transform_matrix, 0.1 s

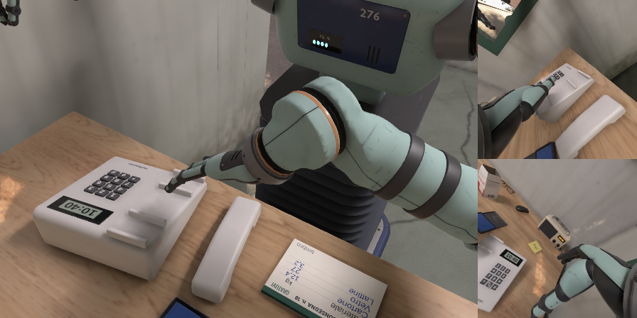R 497 -301 315, 0 0 -100, 100 0 0, 81, tips 13 -10 103, 18 89 104, 3 90 105. L 497 -14 105, 0 0 -100, -22 98 0, 21, tips 50 -85 64, 22 -116 86, 4 -123 91. Camera 797 179 513, -64 -38 -67, -53 85 3
right matrix: 0.001 1.000 -0.002 0.497 1.000 -0.001 0.002 -0.301 0.002 -0.002 -1.000 0.315; gripper: 0.081; thumb: 0.013 -0.010 0.103; index: 0.018 0.089 0.104; middle: 0.003 0.090 0.105
left matrix: -0.976 -0.216 0.004 0.497 -0.216 0.976 0.000 -0.014 -0.004 -0.001 -1.000 0.105; gripper: 0.021; thumb: 0.050 -0.085 0.064; index: 0.022 -0.116 0.086; middle: 0.004 -0.123 0.091

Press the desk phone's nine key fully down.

right matrix: 0.001 1.000 -0.001 0.497 1.000 -0.001 0.001 -0.301 0.001 -0.001 -1.000 0.314
left matrix: -0.976 -0.218 0.005 0.497 -0.218 0.976 0.000 -0.014 -0.005 -0.001 -1.000 0.105; gripper: 0.000; thumb: 0.040 -0.061 0.074; index: 0.014 -0.057 0.107; middle: 0.004 -0.051 0.089
